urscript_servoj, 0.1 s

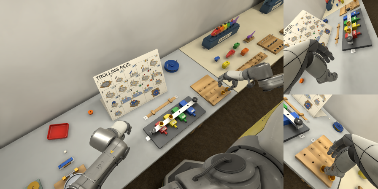R joints -17 82 -38 131 1 -35 70, 377 -394 100, 0 1 -100, 98 20 0, 38, tips 14 24 134, 26 77 135, 6 77 136, -11 43 71. L joints 49 83 -88 127 58 -19 6, 474 296 131, 0 0 -100, -50 87 0, 40, tips 14 -22 134, 26 -78 136, 7 -79 135, -11 -43 71. Torso joints 866. Base. Camera 157 421 952, 47 -35 -81, -60 -80 -1
servoj([-0.2948, 1.4273, -0.6616, 2.2780, 0.0242, -0.6086, 1.2153]) # right
rq_move(162) # right
set_thumb([0.014, 0.024, 0.134]) # right
set_index([0.026, 0.077, 0.135]) # right
set_middle([0.006, 0.077, 0.136]) # right
set_ring([-0.011, 0.043, 0.071]) # right
servoj([0.8505, 1.4565, -1.5440, 2.2100, 1.0043, -0.3360, 0.1098]) # left
rq_move(156) # left
set_thumb([0.014, -0.022, 0.134]) # left
set_index([0.026, -0.078, 0.136]) # left
set_middle([0.007, -0.079, 0.135]) # left
set_ring([-0.011, -0.043, 0.071]) # left
set_torso([0.866])
set_base([0.000, 0.000, 0.0000])

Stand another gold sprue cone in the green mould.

servoj([-0.3224, 1.3808, -0.6562, 2.2140, -0.0075, -0.5833, 1.2122]) # right
set_thumb([0.014, 0.023, 0.134]) # right
set_middle([0.006, 0.077, 0.135]) # right
set_ring([-0.011, 0.044, 0.070]) # right
servoj([0.8520, 1.4555, -1.5445, 2.2090, 1.0057, -0.3370, 0.1090]) # left
set_index([0.026, -0.079, 0.136]) # left
set_ring([-0.011, -0.044, 0.070]) # left
set_base([0.000, 0.000, 0.0003])
